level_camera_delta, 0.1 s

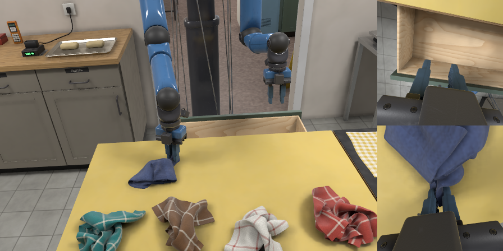R -107 729 939, -2 100 -6, -93 0 38, 13. L 296 656 1170, 0 99 -14, -100 0 1, 34. Base. Camera 1547, -4 54 84, 100 7 0

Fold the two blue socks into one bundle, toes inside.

R501499500500500500497 L500500500
